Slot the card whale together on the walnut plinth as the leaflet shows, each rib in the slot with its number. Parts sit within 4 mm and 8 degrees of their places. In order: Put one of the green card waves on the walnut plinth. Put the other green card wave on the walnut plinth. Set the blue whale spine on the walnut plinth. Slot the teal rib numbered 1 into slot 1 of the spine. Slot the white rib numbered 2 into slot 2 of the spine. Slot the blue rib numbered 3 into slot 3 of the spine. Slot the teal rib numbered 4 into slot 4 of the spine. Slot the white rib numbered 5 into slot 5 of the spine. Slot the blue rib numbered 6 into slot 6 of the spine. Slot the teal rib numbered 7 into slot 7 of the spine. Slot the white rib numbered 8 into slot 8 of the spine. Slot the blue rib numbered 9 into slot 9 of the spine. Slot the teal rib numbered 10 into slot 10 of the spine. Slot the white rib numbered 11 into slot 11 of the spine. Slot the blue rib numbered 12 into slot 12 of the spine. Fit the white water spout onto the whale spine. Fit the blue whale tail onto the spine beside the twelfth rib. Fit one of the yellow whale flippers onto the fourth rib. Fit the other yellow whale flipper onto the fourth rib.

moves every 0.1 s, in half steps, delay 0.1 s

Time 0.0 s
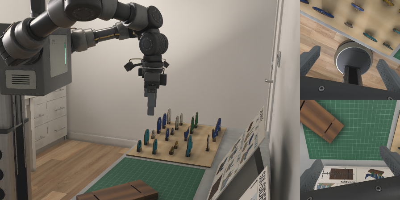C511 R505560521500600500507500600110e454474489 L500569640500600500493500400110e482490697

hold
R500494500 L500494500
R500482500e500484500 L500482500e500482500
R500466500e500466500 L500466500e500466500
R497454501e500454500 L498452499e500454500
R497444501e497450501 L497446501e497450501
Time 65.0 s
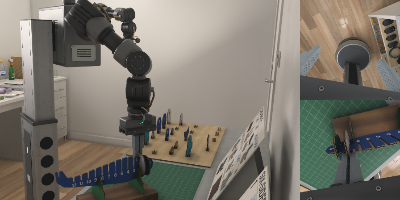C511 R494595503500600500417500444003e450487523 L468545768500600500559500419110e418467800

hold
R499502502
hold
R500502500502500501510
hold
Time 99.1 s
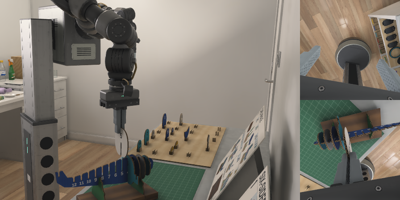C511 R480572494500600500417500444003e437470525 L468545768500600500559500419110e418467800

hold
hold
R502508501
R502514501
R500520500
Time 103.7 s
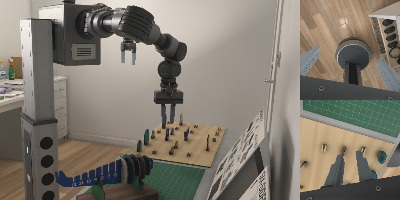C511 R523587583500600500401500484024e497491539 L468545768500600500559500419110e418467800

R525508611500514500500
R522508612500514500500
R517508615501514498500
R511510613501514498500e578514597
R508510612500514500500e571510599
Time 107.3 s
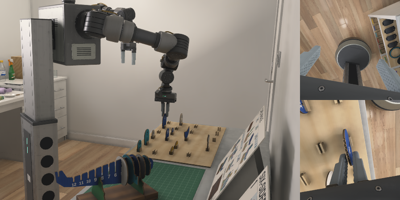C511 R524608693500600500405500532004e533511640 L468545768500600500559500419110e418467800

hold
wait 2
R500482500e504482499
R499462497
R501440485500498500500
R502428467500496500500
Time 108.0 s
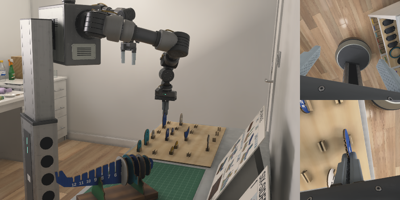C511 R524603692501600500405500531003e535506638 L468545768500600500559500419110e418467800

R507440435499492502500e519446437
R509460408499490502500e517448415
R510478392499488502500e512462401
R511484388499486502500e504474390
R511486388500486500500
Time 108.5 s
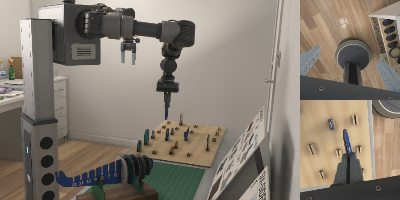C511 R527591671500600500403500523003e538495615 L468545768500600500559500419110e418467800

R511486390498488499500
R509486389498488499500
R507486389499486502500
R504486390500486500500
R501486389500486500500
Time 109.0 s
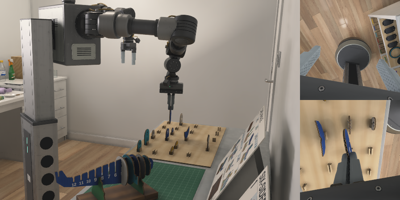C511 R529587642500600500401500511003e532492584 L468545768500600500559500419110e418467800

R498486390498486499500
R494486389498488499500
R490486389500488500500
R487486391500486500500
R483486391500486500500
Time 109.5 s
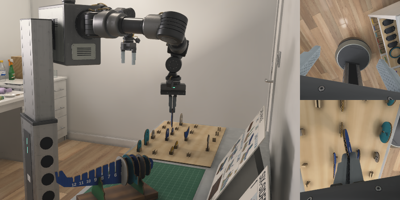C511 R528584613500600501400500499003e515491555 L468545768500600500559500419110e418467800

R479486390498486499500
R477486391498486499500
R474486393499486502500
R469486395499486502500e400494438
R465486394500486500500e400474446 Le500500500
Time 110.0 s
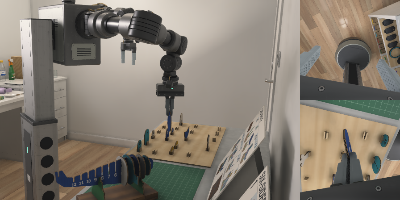C511 R522580584500600501401500485003e489492534 L468545768500600500559500419110e418467800

R463486395498486499500e403454456
R460484396498486499500e408442466
R458484398498486499500e406448471
R455484401500486500500
R450486402500486500500
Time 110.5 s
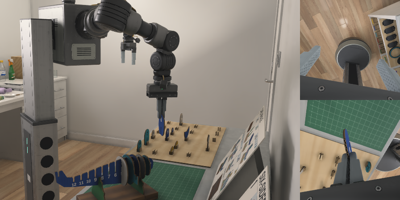C511 R511576556500600500404500473003e464480526 L468545768500600500559500419110e418467800

R448486401500488500500
R446486402500488500500e416480493
R446486402500486500500e421484497
R445486404498486499500
R445486404498486499500
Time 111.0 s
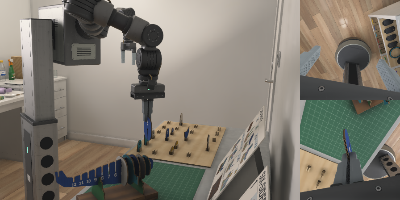C511 R498572530500600500408500461003e443474524 L468545768500600500559500419110e418467800

R447486405500486500500
R446486402500486500500
R446486402498486499500e471486505
R445488404498488499500e478492503
R448496409500488500500e491498501
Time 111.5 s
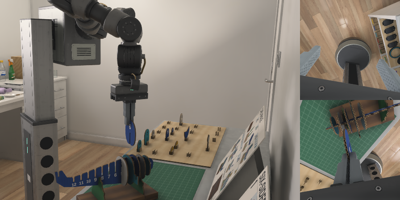C511 R483569505500600500413500450003e433469526 L468545768500600500559500419110e418467800

R456508422500488500500
R474524451
R491534482
R500524500
hold
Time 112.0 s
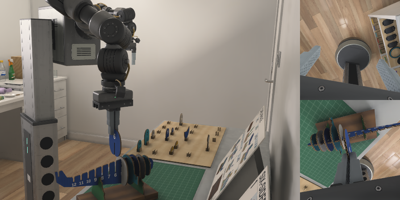C511 R476574491500600501417501445003e434472525 L468545768500600500559500419110e418467800

hold
hold
R500500500
R501504498
R501510498
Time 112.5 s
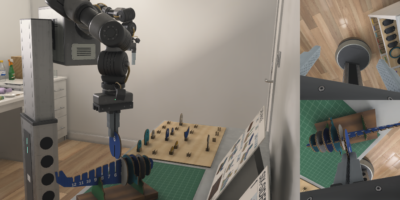C511 R476574491500600500417500445003e434473525 L468545768500600500559500419110e418467800

R500516500
R499520502
R501526503
R500536500
R500544500
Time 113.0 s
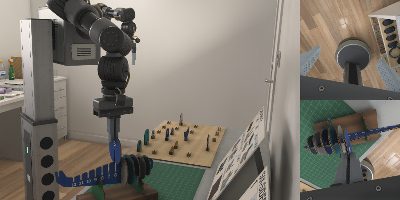C511 R476579491500600500417500445003e435477524 L468545768500600500559500419110e418467800

R500548500
R500548500
R500546500
R499540502
R500532500
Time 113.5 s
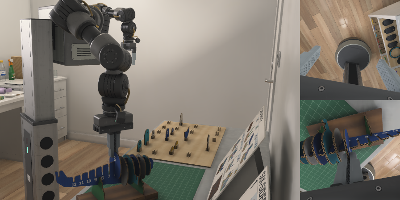C511 R476592491500600500417501445003e438486523 L468545768500600500559500419110e418467800

R500520500
hold
hold
hold
hold
hold
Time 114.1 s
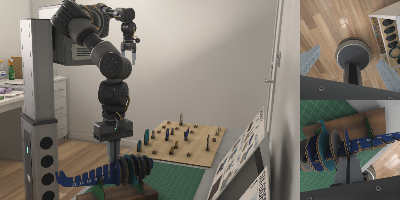C511 R476595491500600500417500445003e438488523 L468545768500600500559500419110e418467800

hold
R500500500500500500510
hold
hold
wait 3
R500482500
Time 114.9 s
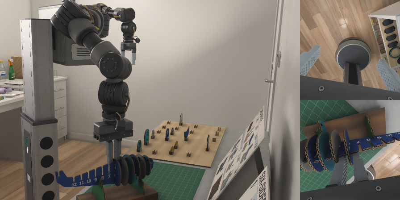C511 R476595491500600500417500445013e438488523 L468545768500600500559500419110e418467800

R499462502e487480502
R501438509500502500500e484462503
R510430520500506500500
R527446551500512500500
R547476583500516500511
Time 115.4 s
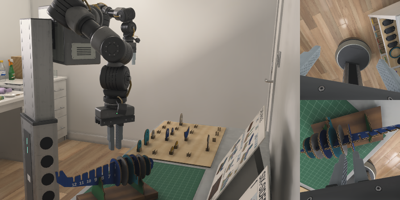C511 R479582496500600500414500449013e435478524 L468545768500600500559500419110e418467800

R555500596500520500500
R558512599502520501500
R556516598502520501500e533528496
R558516599500520500500e539534496
R557514601500522500500
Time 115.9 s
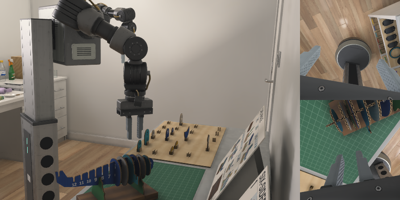C511 R493584522500600499406500465024e441483523 L468545768500600500559500419110e418467800

R557514601502522501500
R557514601502522501500
R556516598500520500500e578528505
R558516599500520500500
R558516599500522500500
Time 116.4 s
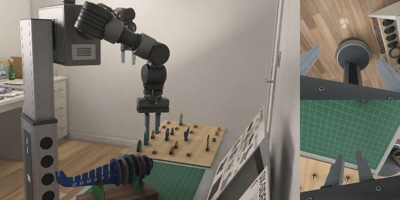C511 R509588548500600500401500484024e461489525 L468545768500600500559500419110e418467800

R556516600500522500500
R556514600502520501500e601516533
R556514600502520501500e604518542
R556514598500522500500
R554514600500522500500
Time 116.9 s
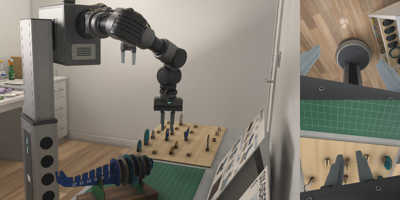C511 R524592574500600500400500503024e489493535 L468545768500600500559500419110e418467800

R549514602500520500500
R530514607501520498500
R506514609501522498500
R471512602500520500500
R442510593502516501500
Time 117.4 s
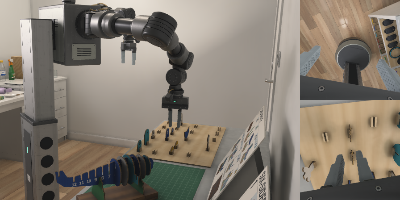C511 R528596602500600499402500522024e513494553 L468545768500600500559500419110e418467800

R419508579502512501500e547506555
R408506569500510500500
R406504562500508500500
R410508555502506501500
R437516538502504501500
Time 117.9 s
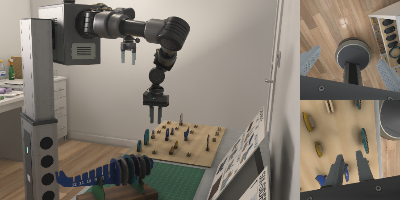C511 R506598620501600500405501530024e526499571 L468545768500600500559500419110e418467800

R467524519
R490518505500502500500
R497508501
hold
R500500500
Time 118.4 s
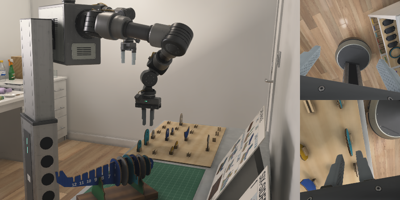C511 R501602623501600500405501532024e528502576 L468545768500600500559500419110e418467800

hold
R500508500
R500520500
R500530500
R502534501
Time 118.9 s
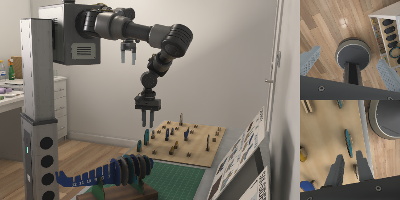C511 R501605623501600500405501532024e528504576 L468545768500600500559500419110e418467800

R500530500e501514511
R499522502
R499512502
R500504500
hold
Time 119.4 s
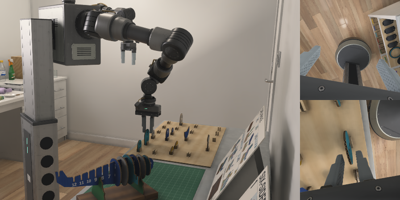C511 R501611623501600500405501531024e528507578 L468545768500600500559500419110e418467800

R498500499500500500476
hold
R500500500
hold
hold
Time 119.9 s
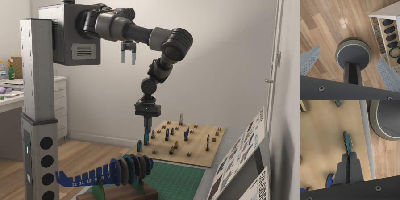C511 R501611623500600500405500531003e528507578 L468545768500600500559500419110e418467800

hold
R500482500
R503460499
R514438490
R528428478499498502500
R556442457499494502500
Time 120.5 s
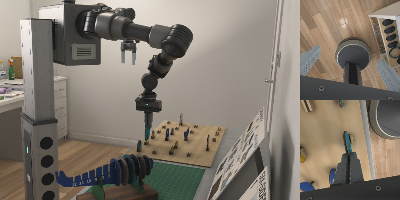C511 R503601622500600500405500531004e526499571 L468545768500600500559500419110e418467800

R577468439500492500500
R582484424500490500500
R577486414500488500500
R561484404498486499500
R542482396499482497500
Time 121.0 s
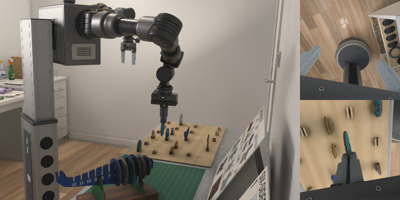C511 R522593603499600501403499523003e510493550 L468545768500600500559500419110e418467800

R518480392499480497500
R497480387498480499500e403500430
R477478389500480500500e395506434
R462480397500478500500
R449480399500478500500e394486451
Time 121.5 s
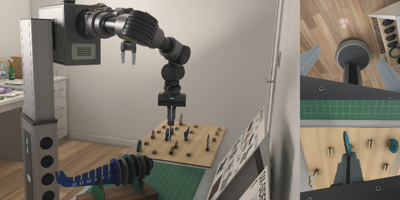C511 R523588575500600501400500505003e484493532 L468545768500600500559500419110e418467800

R444480402498480499500e397478460
R439478402498480499500e399464469 Le500502500
R439478404500480500500e404456477
R439478402500480500500e408460485
R441480403500480500500e411472490
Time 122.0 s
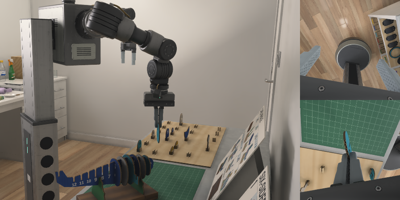C511 R508582549500600500401500486003e458484524 L468545768500600500559500419110e418467800

R441480403500480500500
R441480403500480500500
R439480402498480499500
R439480402498480499500e437476505
R439480402498478499500
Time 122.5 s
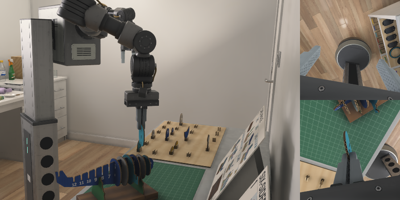C511 R492577523500600500405500468003e438477524 L468545768500600500559500419110e418467800

R439480402500478500500
R441480403500480500500
R441480403500480500500
R446488409498480499500
R451500419498484499500e500500500
